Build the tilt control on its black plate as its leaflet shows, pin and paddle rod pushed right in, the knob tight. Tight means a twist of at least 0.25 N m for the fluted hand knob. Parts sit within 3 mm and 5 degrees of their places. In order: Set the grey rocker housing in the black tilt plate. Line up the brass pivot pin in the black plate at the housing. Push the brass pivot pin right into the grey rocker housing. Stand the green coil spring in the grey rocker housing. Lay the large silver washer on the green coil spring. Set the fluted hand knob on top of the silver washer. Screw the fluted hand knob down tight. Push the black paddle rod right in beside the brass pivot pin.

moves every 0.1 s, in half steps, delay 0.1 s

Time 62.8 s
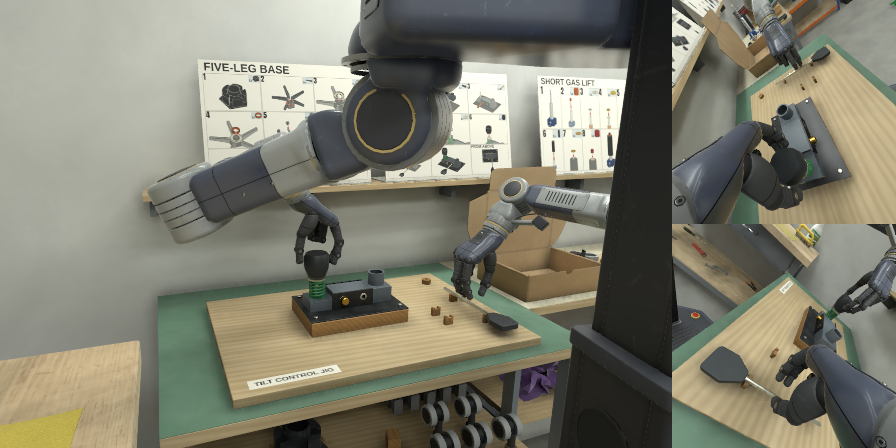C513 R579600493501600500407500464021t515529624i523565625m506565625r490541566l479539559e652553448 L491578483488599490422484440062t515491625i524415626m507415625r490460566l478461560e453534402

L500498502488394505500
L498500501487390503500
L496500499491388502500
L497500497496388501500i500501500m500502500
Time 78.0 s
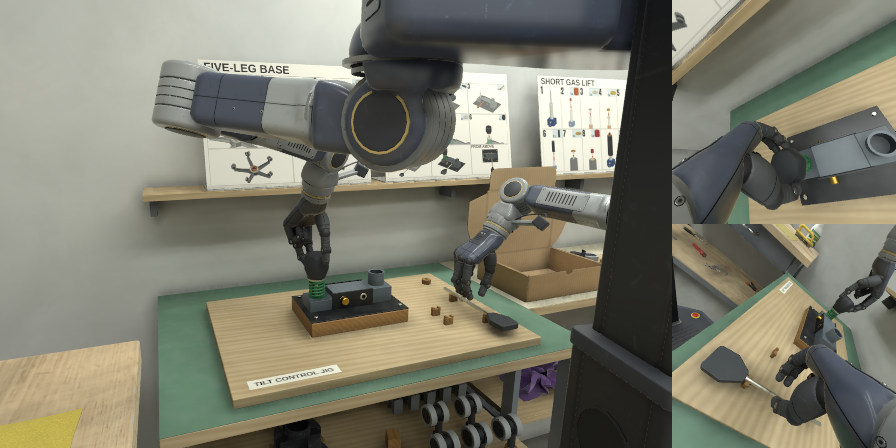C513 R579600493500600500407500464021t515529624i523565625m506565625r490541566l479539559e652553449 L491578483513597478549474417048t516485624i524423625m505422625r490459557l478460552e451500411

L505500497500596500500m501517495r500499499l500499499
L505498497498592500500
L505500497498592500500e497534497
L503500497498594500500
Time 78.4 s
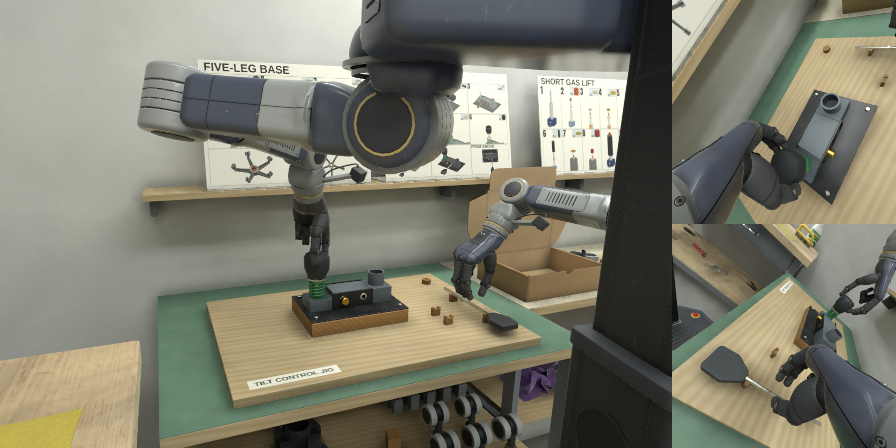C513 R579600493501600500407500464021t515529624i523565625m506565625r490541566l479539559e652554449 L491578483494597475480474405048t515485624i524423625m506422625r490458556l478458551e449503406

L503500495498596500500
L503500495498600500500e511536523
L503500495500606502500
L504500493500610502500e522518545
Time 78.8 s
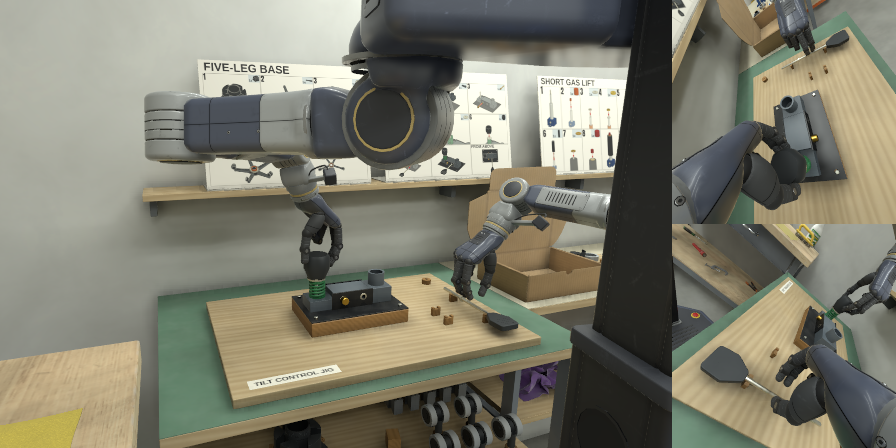C513 R579600493501600500407500464021t515529624i523565625m506565625r490541566l479539559e652553448 L492578483480597485422475443048t515485624i524423625m507422625r490458556l478458551e450511408

L502500492498614501500e527508555
L500500494498616501500e532502560
L500500494500616502500
L500500494501616502500e532484552
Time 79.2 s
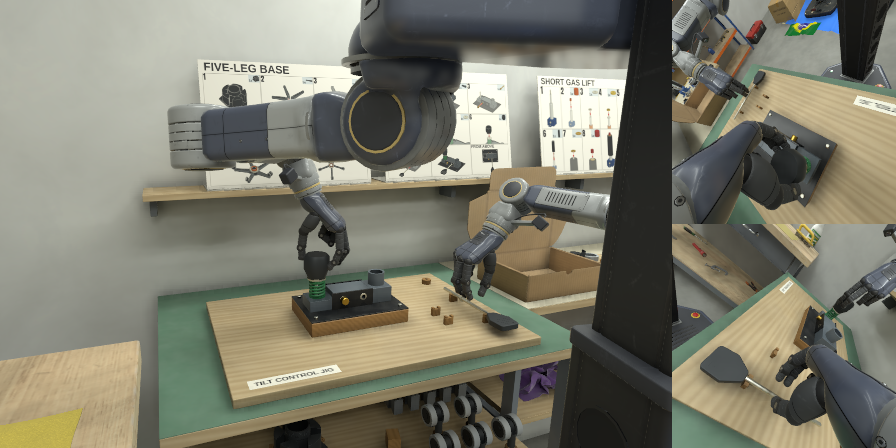C513 R579600493501600500407500464021t515529624i523565625m506565625r490541566l479539559e652554449 L492578483476597506406475522048t515485624i524423625m507422625r490458556l478458551e455513418

L498500493500616502500e533472550
L497500495499616504500t500482497i499508499m500509498
L497500497501616504500t501500500i500500501m500501500e525480533
L497498497501590502500t500501500i500498500m500499500
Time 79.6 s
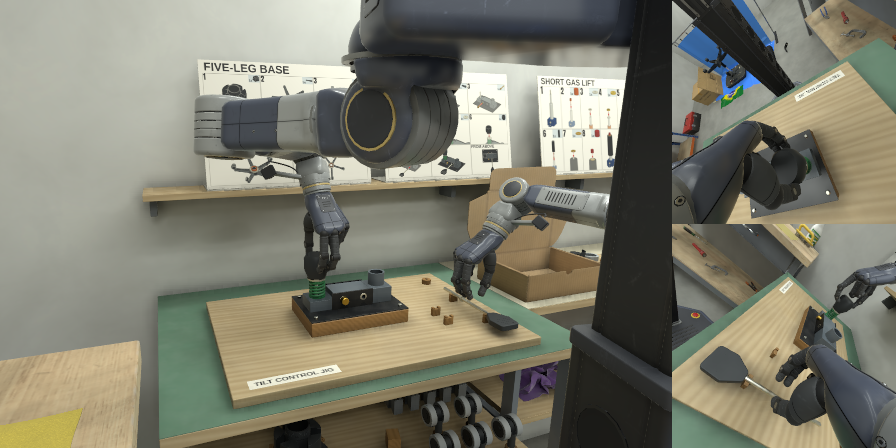C513 R579600493501600500407500464021t515529624i523565625m506565625r490541566l479539559e652553448 L491578482489597523456475586048t515486624i524423625m507422625r490458556l478458551e461510427

L499498498500542502500t499502500i500497500m500497500
Lt499502500i500496500m500496500
L500500498t499505500i500495500m500494500r500501502l500501501
Lt499504500i499497500m500496500r500502506l501503503
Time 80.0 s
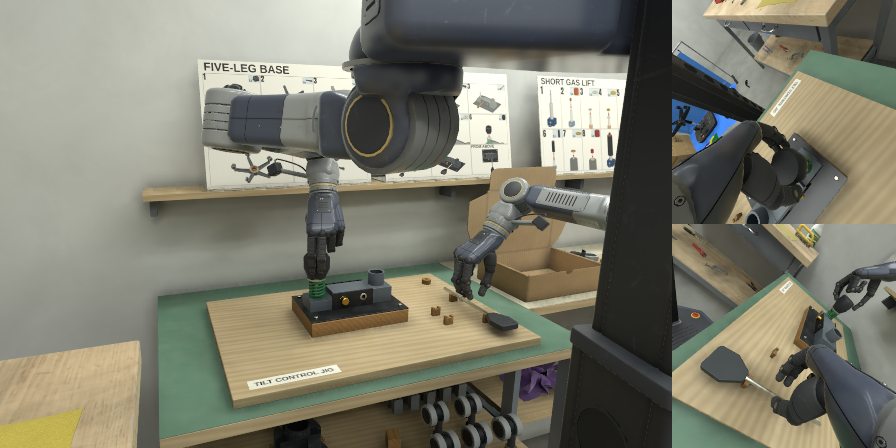C513 R579600493501600500407500464021t515529624i523565625m506565625r490541566l479539559e652554449 L491578482499597525494475597054t516489625i525420626m507419625r490458556l478458551e462508429

Lt500501500m500499500r500501505l500501504
L500498498502494500500r500501503l500501503
L502498499502452500500t500498500r500500502l500499504
L504498499500408500500r500500502l501501505e489514487
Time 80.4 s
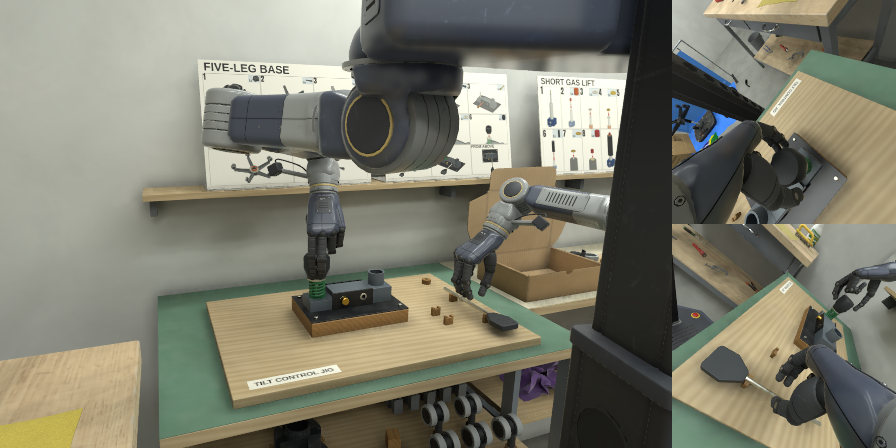C513 R579600493501600500407500464021t515529624i523565625m506565625r490541566l479539559e652554449 L491578483498597526492474596060t515492625i524416626m507416625r490459561l478460554e462508429

L506500500500388500500r500500502
L506498501500386500500r500500502e477514467
L504498501500386500500r500500502e475506462
L501500502500386500500r500500502
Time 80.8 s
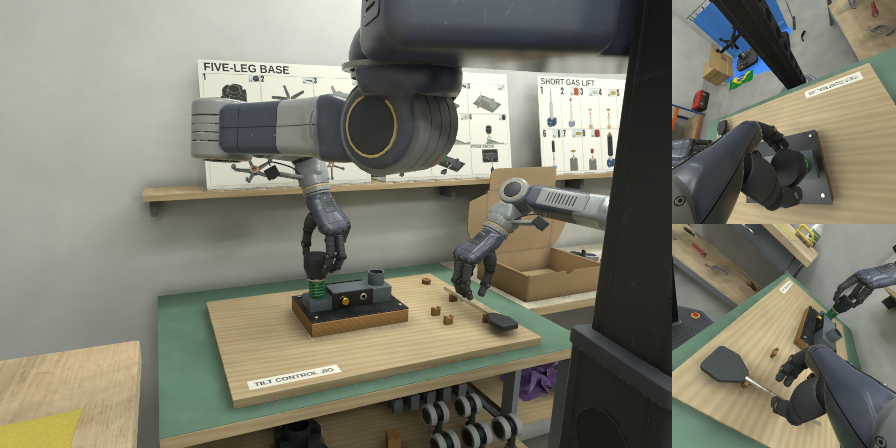C513 R579600493501600500407500464021t515529624i523565625m506565625r490541566l479539559e652554449 L492578483480597517427474563059t515490625i524416626m507416625r490460563l479461559e458511424

L503500503500386500500r500500502e473500454
L501498504502386500500
L499498504502388500500e477480455
L500498502502390499500
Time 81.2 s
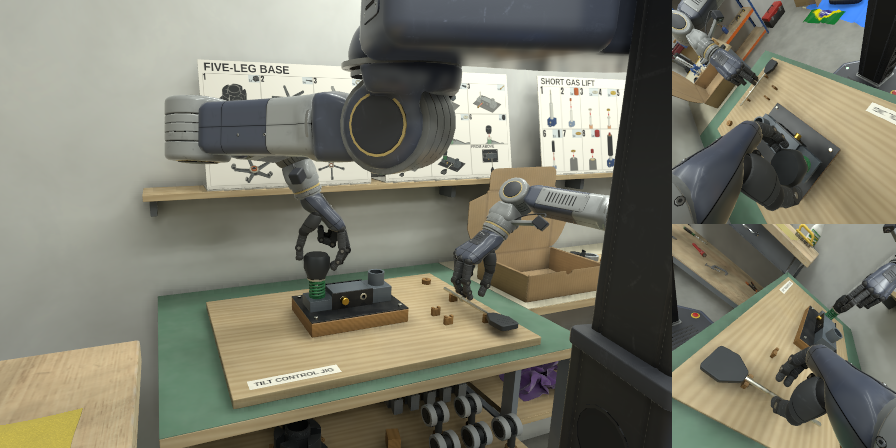C513 R579600493501600500407500464021t515529624i523565625m506565625r490541566l479539559e652554449 L491579483474596495405473484059t515490625i524416626m507416625r490460566l479461559e452510414

L500498502500396498500e491454477
L498498501500402500500
L498498501500404500500e506438500
L498498500500408500500
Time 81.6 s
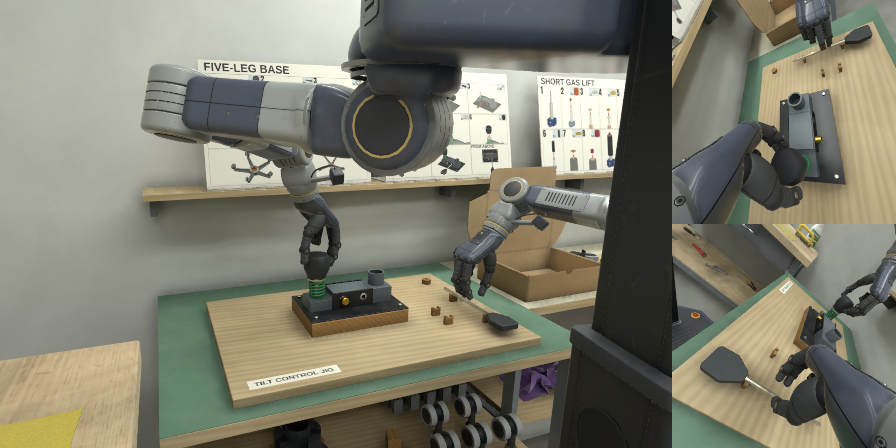C513 R579600493501600500407500464021t515529624i523565625m506565625r490541566l479539559e652554449 L491578483485596478446473420059t515490625i524416626m507416625r490460566l479461559e450501408

L499498498500412500500e508474508
L499500498502410500500e497528503
L496498499502404500500e494558507
L495498497500398500500
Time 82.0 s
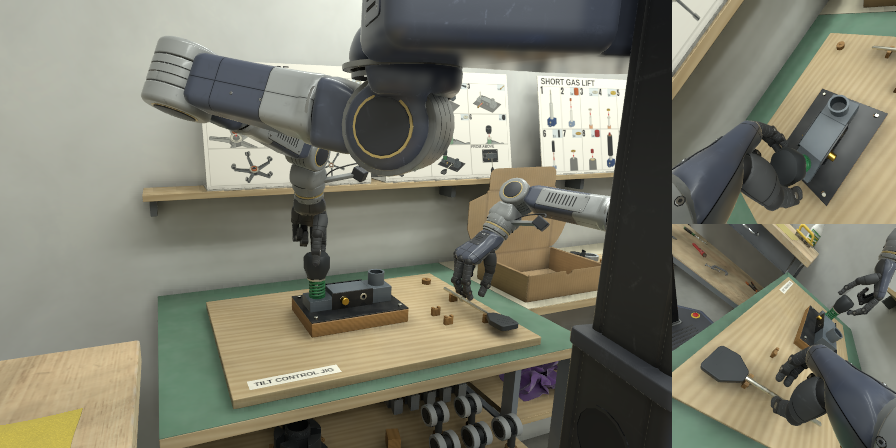C513 R579600493501600500407500464021t515529624i523565625m506565625r490541566l479539559e652555449 L491579483502597474509474404059t515490625i524417626m507416625r490460566l479461559e451496409

L495500495500392500500
L499498496500386500500
L500498494500384500500e526510552
L500500492498384500500e530510553
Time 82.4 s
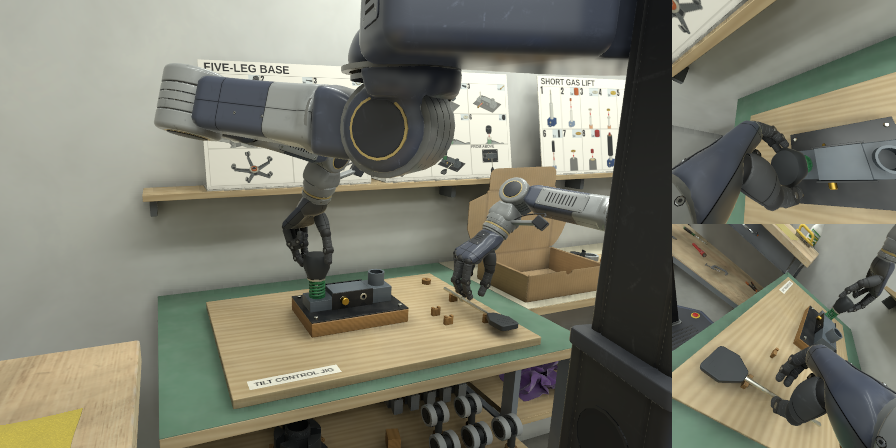C513 R579600493501600500407500464021t515529624i523565625m506565625r490541566l479539559e652555449 L491578483521597485576474441059t515490625i524417626m507416625r490460566l479461559e453502415

L500500492498384500500e532510552
L502500492498384500500t500495500i500504500m500505500e533508548
L504498493498386500500e527512538
L504498493498412500500i500504500m500505500e518518525
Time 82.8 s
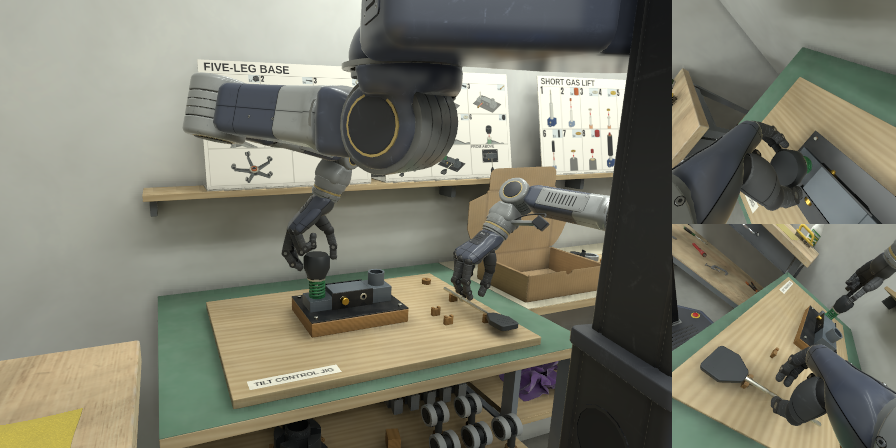C513 R579600493501600500407500464021t515529624i523565625m506565625r490541566l479539559e652555449 L491578483525596506594474522057t515490625i524417626m507417625r490460566l479461559e459503425

L501500494500458500500t500501500i500505500m499500500
L501500496500490500500t500499500i500501500m500501500
Lt501487499i499506499m499506499r500500499l500500499
Lt502473495i499511498m500512497r500500497l500500497
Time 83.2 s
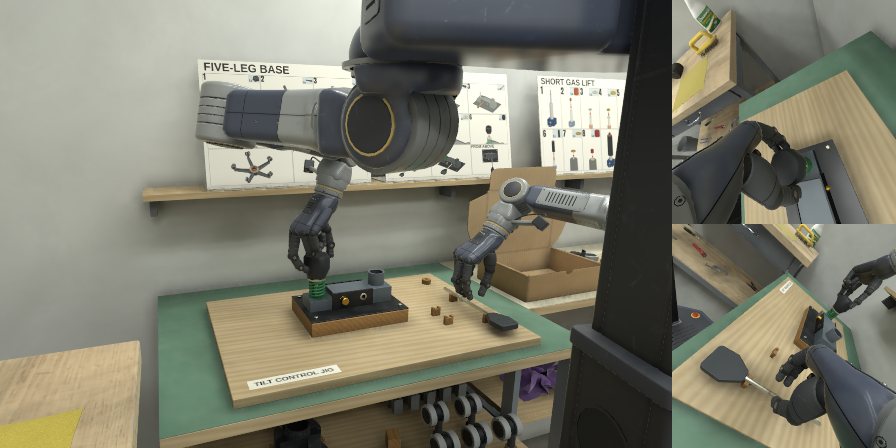C513 R579600493501600500407500464021t515529624i523565625m506565625r490541566l479539559e652554449 L491578483521597516578474557053t515489625i524421626m506420625r490460566l479461559e461505427

Lt503465492i498516497m499516496l501500497
Lt503467492r500500497
Lt503466491i498518497m500518495r500500497l501499498
L501500496l501500498
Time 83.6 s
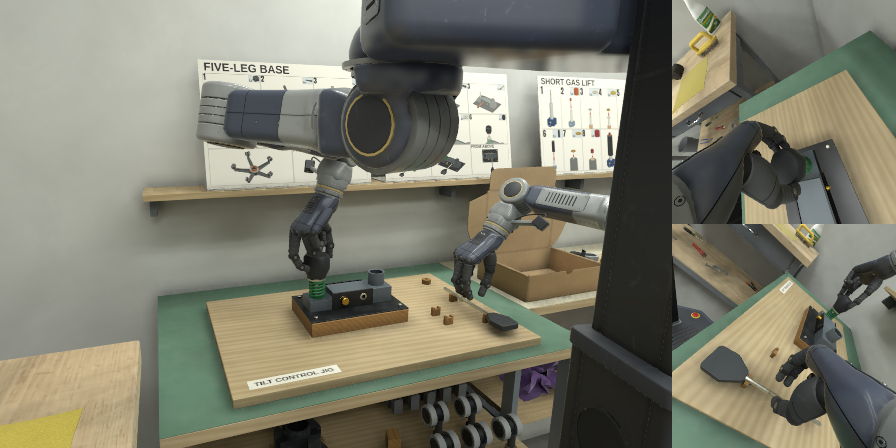C513 R579600493501600500407500464021t515529624i523565625m506565625r490541566l479539559e652554449 L491578483521597515578474557048t515485624i524422625m506422625r491460563l479461557e461505428

Lr499500497l500500498
Lt502466491r499500497l500500498
hold
L501500496500508500500r500499497l500499498
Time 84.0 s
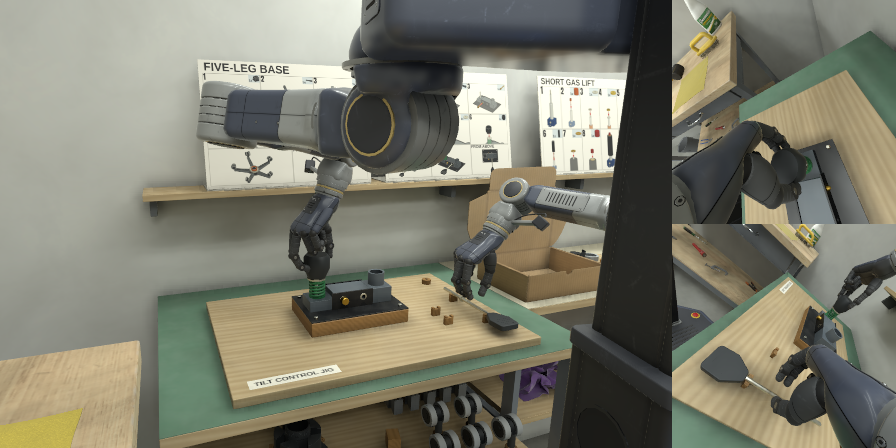C513 R579600493501600500407500464021t515529624i523565625m506565625r490541566l479539559e652554449 L491578483521597515578475557048t516485625i524422625m506422625r490460560l479461554e461505428

L500500500500548500500
L500500502500592498500e483482477
L499500504500612498500t501466491r500499499l500499499
L501500504500616500500e478480465
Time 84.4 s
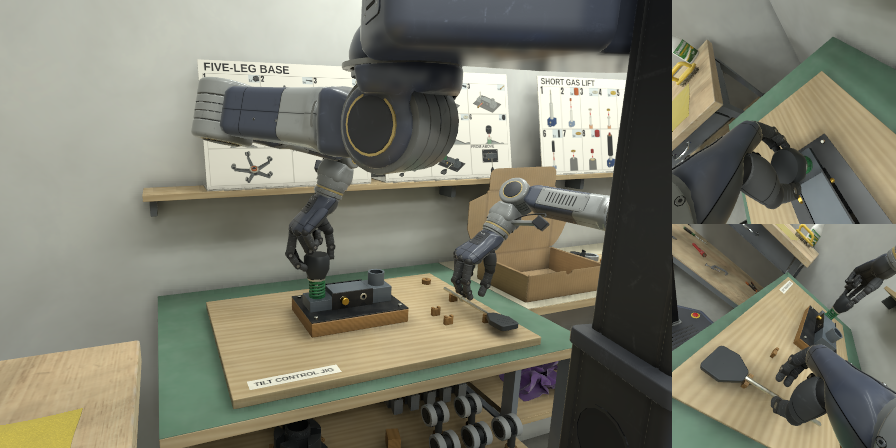C513 R579600493501600500407500464021t515529624i523565625m506565625r490541566l479539559e652554449 L491578483525597506593474526048t516485625i524422626m506422625r490459557l479460552e459503425

L501500502500616498500
L503500503500616498500r500499499l500499499e471492451
L506500501502616499500e475494452
L506500501500614498500
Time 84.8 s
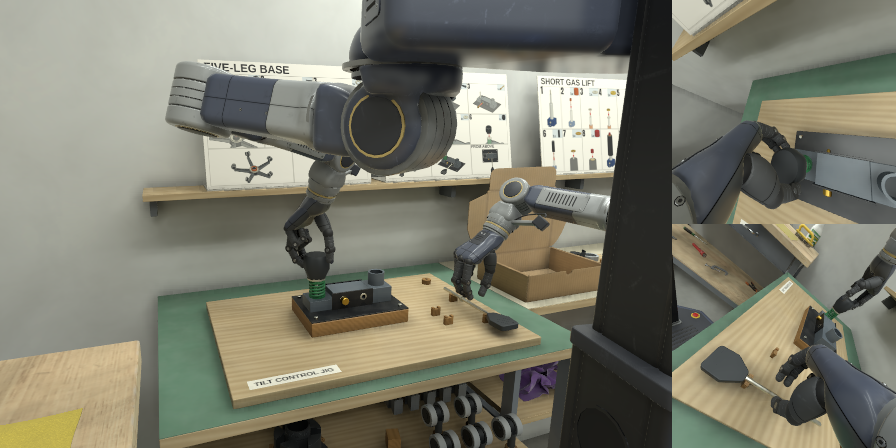C513 R579600493500600500407500464021t515529624i523565625m506565625r490541566l479539559e652554449 L491579483521597484579474444048t516485625i524422626m506422625r490458556l478459551e454500416

L506500500500608500500e484500465
L506500500500600500500e488500474
L507500498500596498500
L507500498499594498500e491530485
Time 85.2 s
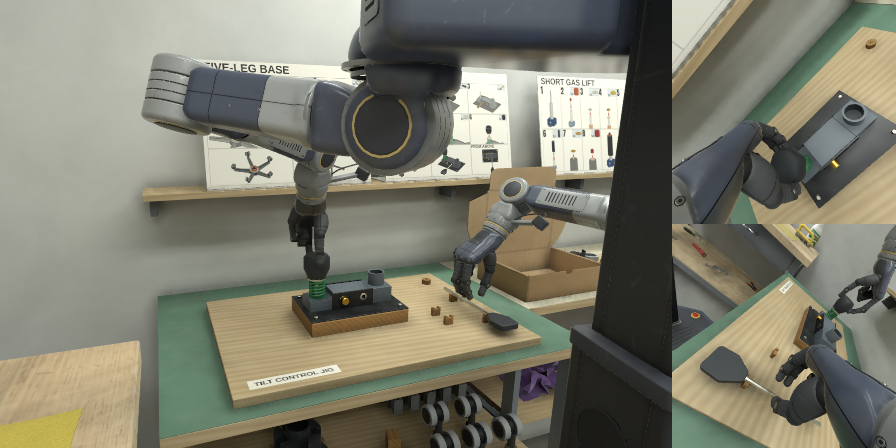C513 R579600493501600500407500464021t515529624i523565625m506565625r490541566l479539559e652554449 L491579483502597474512474404048t515485625i524422626m506422625r490458556l478458551e450499408

L505500495498592500500
L505500495500594500500
L505500495500596500500e505538514
L506500493500602502500
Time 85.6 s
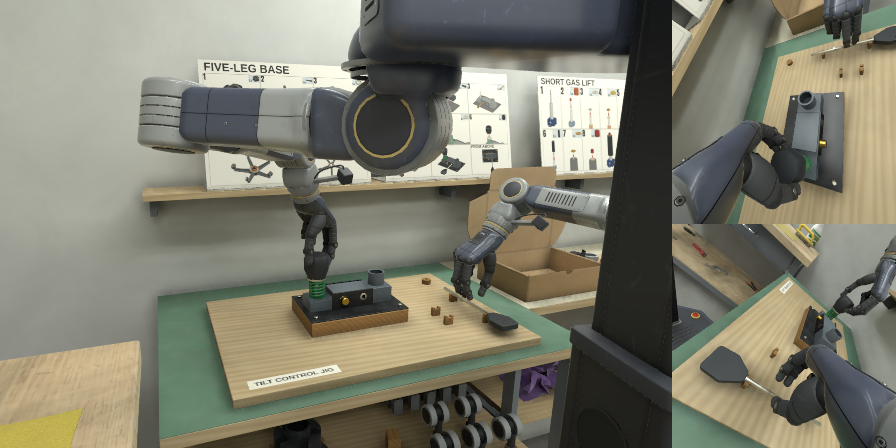C513 R579600493501600500407500464021t515529624i523565625m506565625r490541566l479539559e652554449 L491579483486597479446475420048t515485625i524422626m506422625r490458556l478458551e449507406

L506500493500608502500
L504500493500612502500e522520545
L502500492500614502500e527508555
L502500492500616502500e531498557
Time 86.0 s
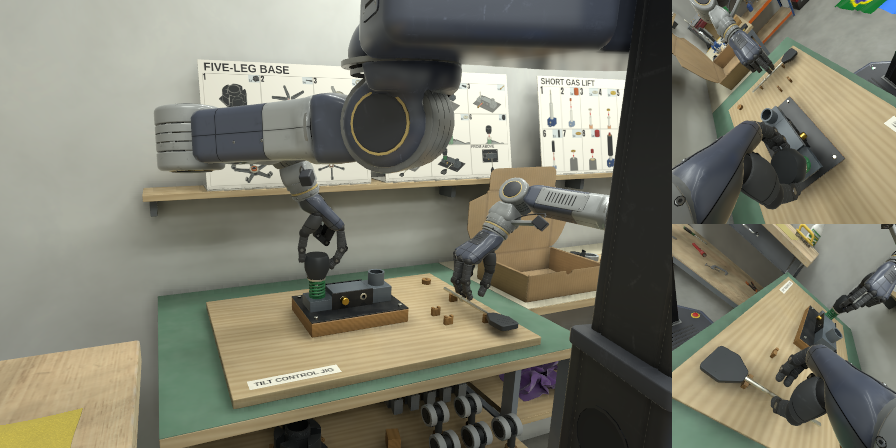C513 R579600493501600500407500464021t515529624i523565625m506565625r490541566l479539559e652554449 L492579483475597496405475483048t515485625i524423626m506422625r490458556l478458551e452513413

L500500492500616502500t501468492i498516497m500516496r499499500e532494554
L500500492500616502500t500484498i499508499m500508499e534494554
L498500493499616504500t500499500i500499500m500499500r500501500e532492545
L499498496499586504500t500501500i500498500m500498500r501501500
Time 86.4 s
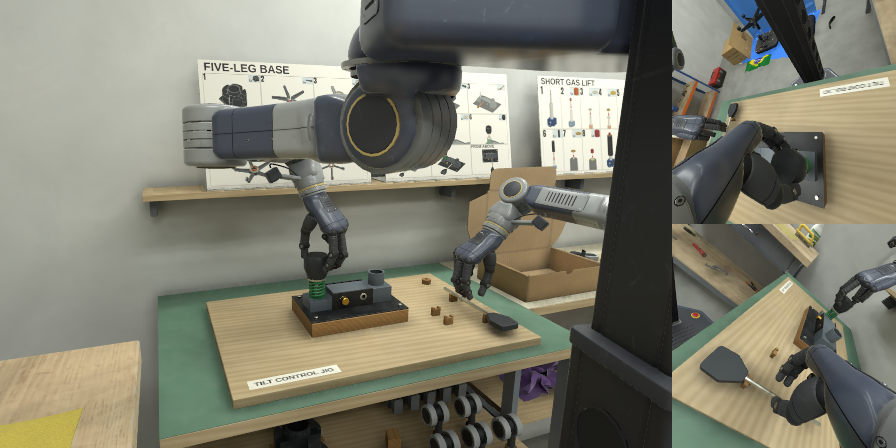C513 R579600493501600500407500464021t515529624i523565625m506565625r490541566l479539559e652554449 L491579482482597517426475563048t515486625i524423625m506423625r490457556l478458551e458513423

L500500498500538502500t500501500i500496500m500496500
Lt499502500i500496500m500496500
Lt499504500i500495500m500495500r500501502l501501502
Li500497500m500498500r500501506l500501503
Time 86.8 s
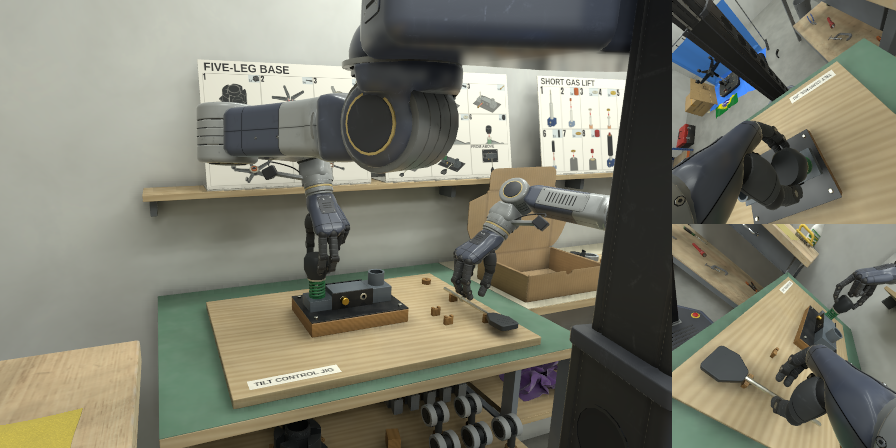C513 R579600493501600500407500464021t515529624i523565625m506565625r490541566l479539559e652554449 L492579482489597523455475586055t516489625i524419626m506419625r491458556l478458551e460512427

Lt499501499i500499500l501502506
L499498498t500499500r499501504l500501503
Lt500498500r499500502l500501502
L499498498r500500502l500500502
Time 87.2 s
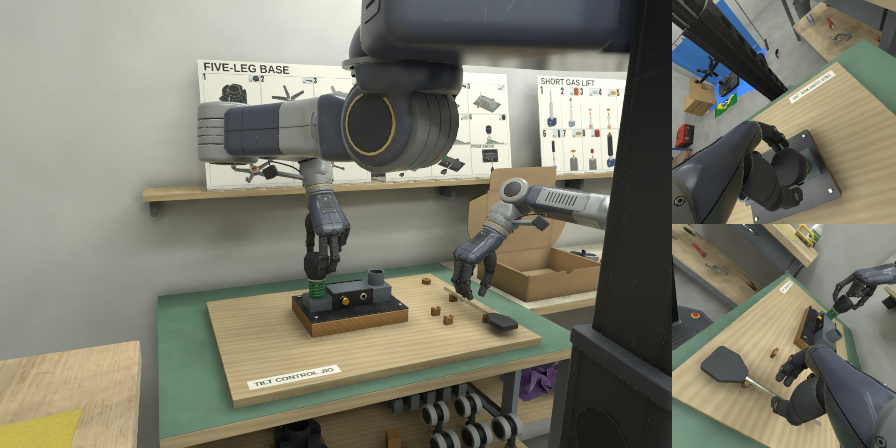C513 R579600493501600500407500464021t515529624i523565625m506565625r490541566l479539559e652554449 L492579482489597523456474586060t515491624i524416626m506417625r491459562l479460556e460512427

Lr500500502
Lr500500502
L500498498r500500502l500500502
L500498498500490500500r500500502
L504498501500448500500e494502492
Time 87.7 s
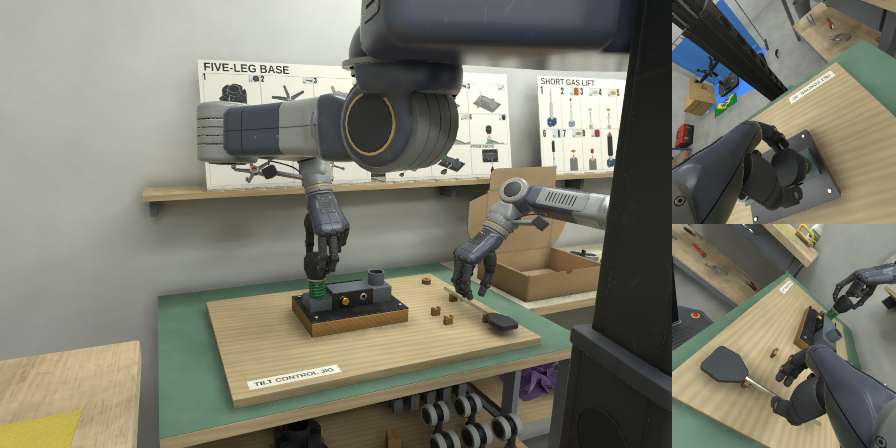C513 R579600493501600500407500464021t515529624i523565625m506565625r490541566l479539559e652554449 L491579482488597523456474586059t515490625i524417626m506417625r490460564l478460558e460512427

L506500501500404500500l501501501
L504498501502388500500e473510460
L501498502502386500500
L501498504500384500500e474500456
